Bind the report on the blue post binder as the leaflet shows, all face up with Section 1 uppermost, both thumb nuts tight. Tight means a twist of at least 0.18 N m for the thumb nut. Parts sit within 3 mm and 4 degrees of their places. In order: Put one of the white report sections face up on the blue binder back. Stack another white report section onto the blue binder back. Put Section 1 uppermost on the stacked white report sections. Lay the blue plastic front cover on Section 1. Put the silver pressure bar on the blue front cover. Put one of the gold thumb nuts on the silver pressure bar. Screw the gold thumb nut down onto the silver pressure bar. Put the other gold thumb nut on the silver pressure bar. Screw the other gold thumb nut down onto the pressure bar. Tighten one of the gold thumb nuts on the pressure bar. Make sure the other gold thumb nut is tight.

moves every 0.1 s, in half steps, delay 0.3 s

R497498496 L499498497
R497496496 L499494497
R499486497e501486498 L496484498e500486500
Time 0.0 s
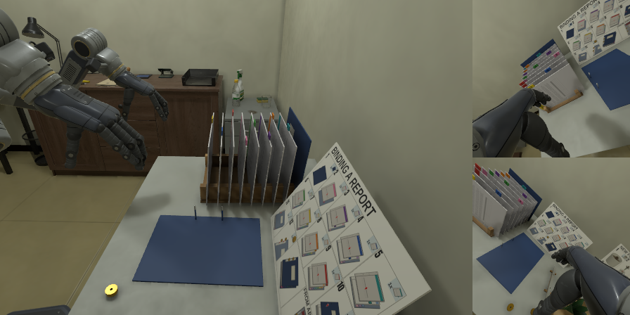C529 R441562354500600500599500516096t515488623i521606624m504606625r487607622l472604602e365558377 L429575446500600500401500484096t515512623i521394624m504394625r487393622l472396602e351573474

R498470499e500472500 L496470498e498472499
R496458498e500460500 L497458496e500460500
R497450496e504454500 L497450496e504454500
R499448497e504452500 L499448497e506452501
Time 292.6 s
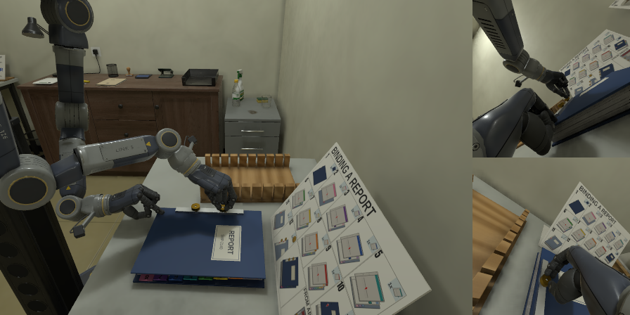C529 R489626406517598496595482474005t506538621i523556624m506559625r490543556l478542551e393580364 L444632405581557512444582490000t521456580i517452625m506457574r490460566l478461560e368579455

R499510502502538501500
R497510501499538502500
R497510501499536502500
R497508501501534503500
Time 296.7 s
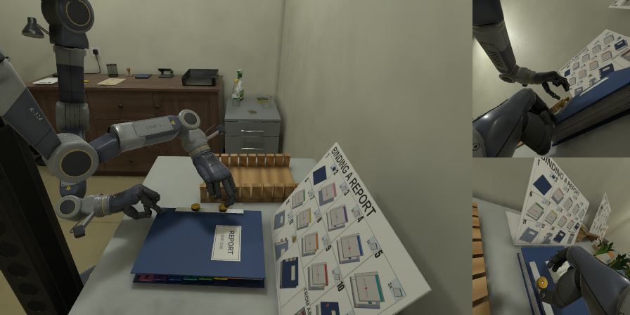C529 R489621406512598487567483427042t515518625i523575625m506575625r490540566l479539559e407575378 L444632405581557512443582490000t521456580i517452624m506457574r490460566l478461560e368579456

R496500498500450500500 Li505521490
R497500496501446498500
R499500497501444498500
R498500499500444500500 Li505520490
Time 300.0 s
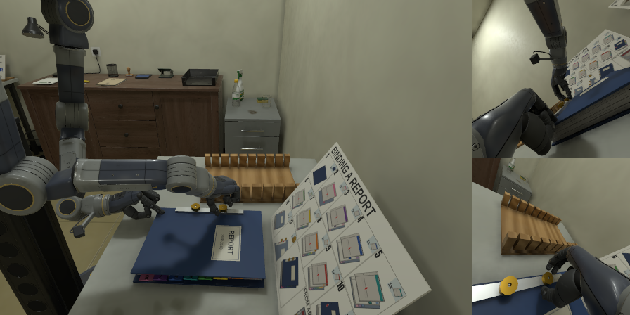C529 R489628406511599513562483576029t515523625i524567625m506566625r490540566l479539560e395580361 L444632405581557512443582490000t521456580i517452625m506457574r490460566l478461560e368579456

Ri500496500m500498500 Li505522489
Rt500504499i500499500m500498499 Li506523488
Rt501513497i499496499m500495498r500500499l500500499
Rt502522494i498491497m500490496r500500497l500500497 Li505521489
Rt502527490i498487495m499486493
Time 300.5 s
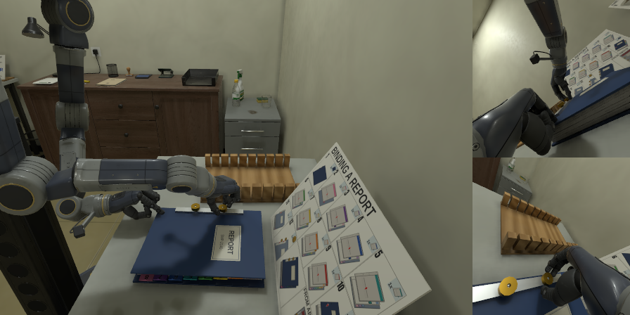C529 R490628406511598513562483576024t515524625i524564626m506563626r490540566l479539560e395580361 L444632405581557512443582490000t521456580i517452625m506457574r490460566l478461560e368579456

Rt503525491i498487495r500500497l501500497 Li505522489
Rt503525491i498485495m499486494r500500497
Rl501501498
Rt503525491r500500497l500500498
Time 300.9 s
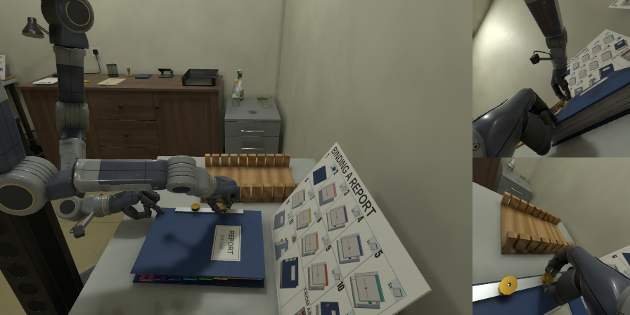C529 R490628405511599513563483576017t515530623i524563625m506561624r490540563l479539557e395580361 L444632405581557512443582490000t521456580i517452625m506457574r490460566l478461560e368579456

Rl500500498
R497498501500506500500r500501497l500500498
R497500501500518500500
R496500503500528500500
R496500503500534500500m500488494r499501499l500501499
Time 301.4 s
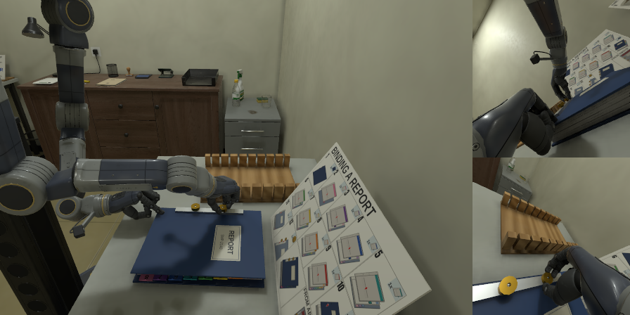C529 R490628405511599513563483576017t515529624i524563625m505560625r490540559l479540553e394580361 L444632405581557512443582490000t521456580i517452624m506457574r490460566l478461560e368579456

R497500501500536500500 Li505521490
R497500501501536498500t508525491m500487494r500501499l500501499
R499500502501538498500
R499500502500538500500 Li505520490
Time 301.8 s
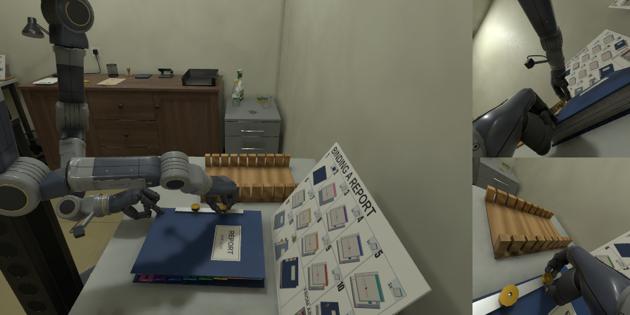C529 R489628406513599511576483563016t512530623i524562625m506560625r490541557l479540552e391580361 L444632405581557512443582490000t521456580i517452624m506457574r490460566l478461560e368579456

R500500500500536500500t510526491m499485493r500501499l500501499 Li505519491
R500500500500536500500
R500500500500538500500 Li505520490
R500500500500538500500 Li505520490
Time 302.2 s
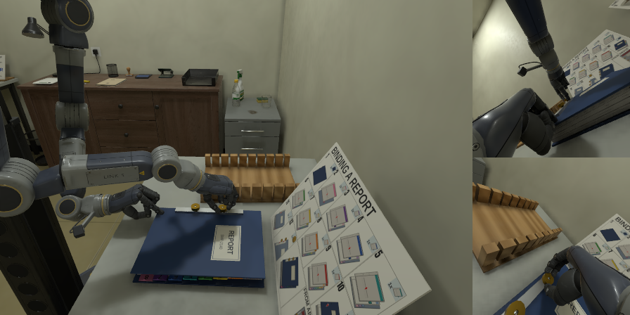C529 R489628406516599507590483539016t510530623i524561625m506562626r490542557l478541551e387580361 L444632405581557512444582490000t521456580i517453624m506457574r490460566l478461560e368579456

R500500500500538500500t512526490
R499500502501538498500
R499500502501536498500 Li505519490
R500500500500532500500
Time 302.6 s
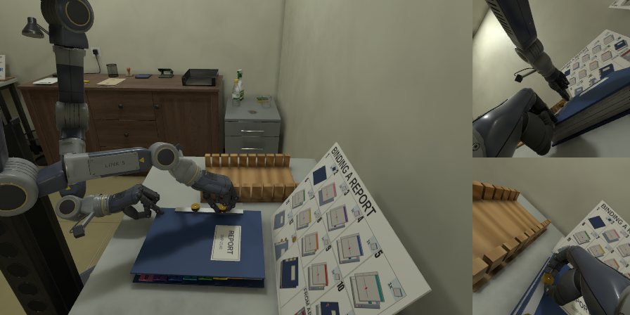C529 R489628406517599501598483510016t511530623i524561625m506562626r490543556l478542551e388580362 L444632405581557512444582490000t521456580i517453624m506457574r490460566l478461560e368579456

R500500500500524500500
Li505521489
hold
Rt511526490m499484492
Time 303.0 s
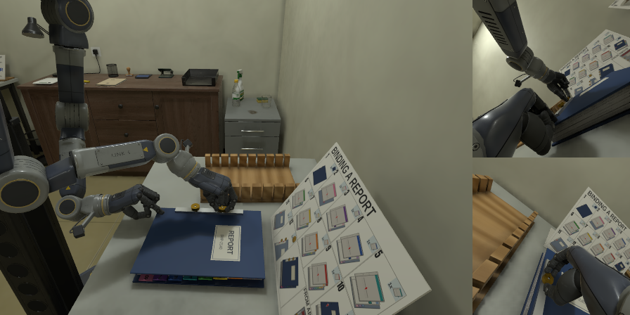C529 R489628406517598497598483488016t513530624i524561625m506562626r490543556l478542551e391580363 L444632405581557512443582490000t521456580i517452624m506457574r490460566l478461560e368579456

hold
R500500500500510500500
R499500502500522500500 Li505522489
R501500503501530498500t511526490m501486493
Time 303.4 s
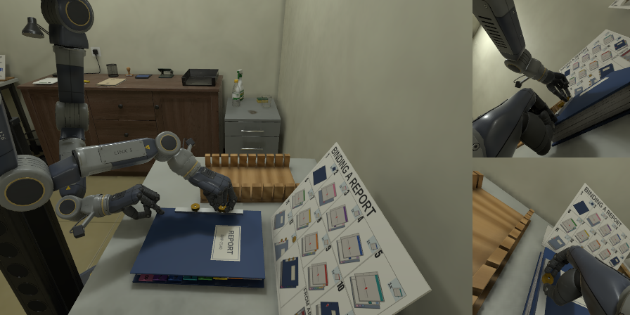C529 R489628406517599497597483483016t513530624i524561625m505561626r490543556l478542551e392580364 L444632405581557512443582490000t521456580i517452624m506457574r490460566l478461560e368579456

R501498503501536498500 Li505521490
R501498503500538500500 Li505520490
R501500503500540500500
R501500503501540498500
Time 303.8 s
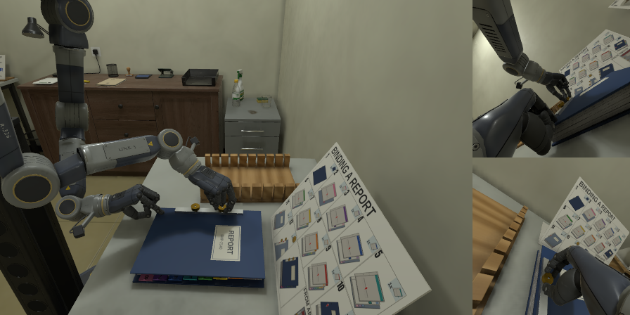C529 R489628406516599495594483470016t515530624i524562625m505561625r490543556l478542551e395579366 L443632405581557512443582490000t521456580i517452624m506457574r490460566l478461560e368579456

R501498503500538500500
R503498504500538500500
R503500504500536500500t507526490
R501498503500526500500
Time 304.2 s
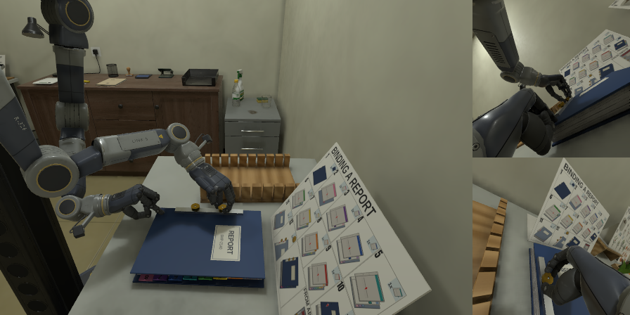C529 R489628406514598490581483444017t517529624i524562625m506561625r490543556l478542551e402577372 L443632405581557512443582490000t521456580i517453624m506457574r490460566l478461560e368579456

hold
Li504519491
hold
hold
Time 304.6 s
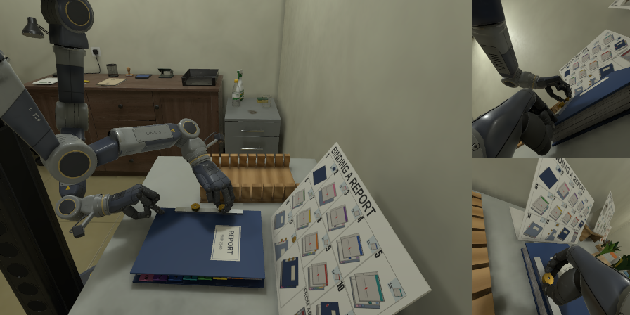C529 R489628406511599487565483426017t515530624i524562625m506562626r490543556l478542551e408574379 L443632405581557512443582490000t521456580i517452624m506457574r490460566l478461560e368579456

Rt505513496i498493497m500491496
Rt500501500i500500501m500499500
Rt500499500i500502500m500501500
Rt501498500i500503500m500502500
Rt501497499i500504499m500503499
Rt501493500i500508500m500509499r500499502l500499501
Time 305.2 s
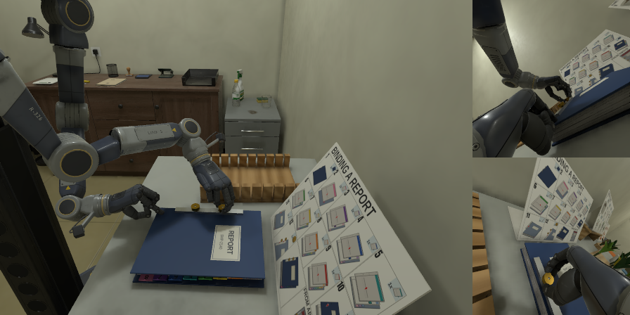C529 R489628406511599487565483426020t513528624i525563626m506564626r490543556l478542551e408574380 L443632405581557512443582490000t521456580i517452624m506457574r490460566l478461560e368579456

Rt501491500i500510500m500511499r500497503l501497503
Rt501494501i499508500m500508500r500498506l500499504
Rr500499504l500499503
Rr500500503l501499505
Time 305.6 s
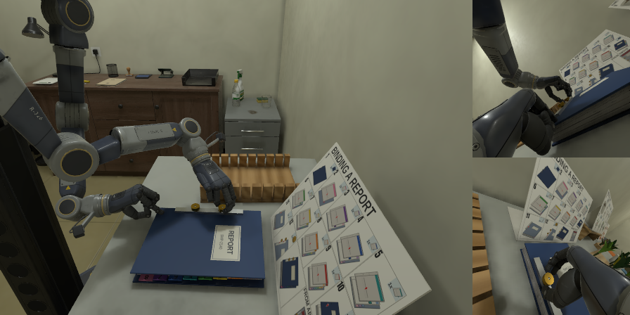C529 R489627406511599487564483425032t514523624i525569625m506570625r490542557l478541551e408574380 L443632405581557512443582490000t521456580i517453624m506457574r490460566l478461560e368579456

Rr500500502
Rr500500502l501500504
R500498500500496500500r500500502l500500502 Li504518491
R498496499500486500500r500500502
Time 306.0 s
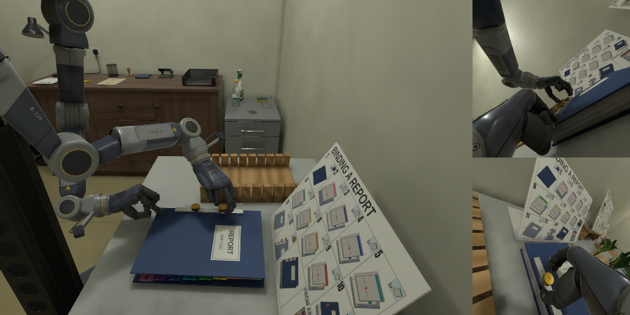C529 R489627406511599487564483425042t515518624i524575625m506576625r490540562l479539557e408574380 L443632405581557512443582490000t521456580i517452624m506457574r490460566l478461560e368579456

R498496499500470500500r500500502
R499498497500452500500
R497498496500434500500 Li504519490
R496500498500418500500
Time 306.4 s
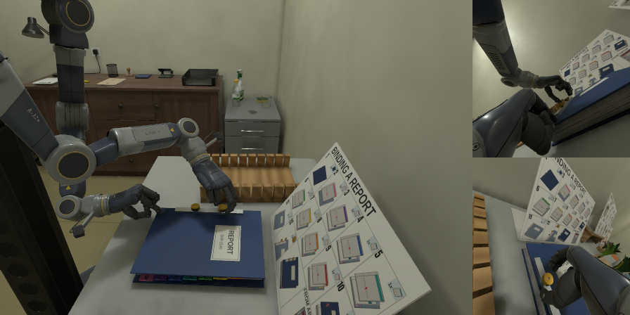C529 R489627406512599488573483434042t515518624i524575625m506576625r490540565l479539560e405576376 L443632405581557512443582490000t521456580i517452624m506457574r490460566l478461560e368579456

R496502498501416498500 Li504519491
R497500496501424498500 Li504518492
R499500497503432499500t500501500m500499500
R501500498503438499500t500505500i500496500m500495500 Li504520491
